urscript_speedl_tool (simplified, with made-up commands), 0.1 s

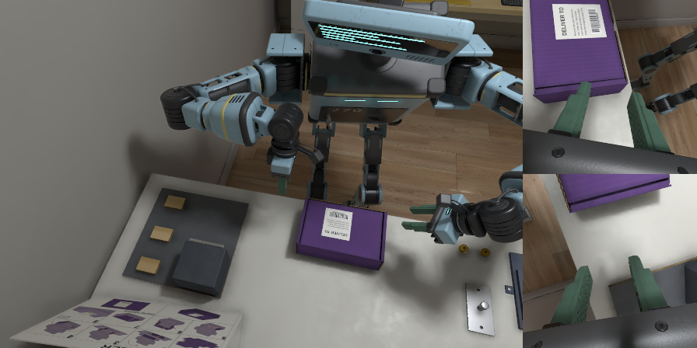R 1 829 513, -4 98 -21, -24 -21 -95, 40. L 317 830 399, -57 72 40, 57 0 82, 40. Base. Camera 1812, -6 83 55, 100 7 0

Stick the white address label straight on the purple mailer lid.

halt
